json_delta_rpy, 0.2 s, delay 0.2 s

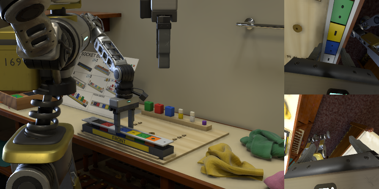R 313 -345 1229, 0 0 -100, 0 -100 0, 110. L 203 329 853, -1 0 -100, -68 -73 0, 59. Base. Camera 273 -1180 1361, 0 97 -24, 100 0 0

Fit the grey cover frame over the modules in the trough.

{"left": {"position": {"x": -0.3, "y": 0.3, "z": -2.6}, "grip": 0.47}}
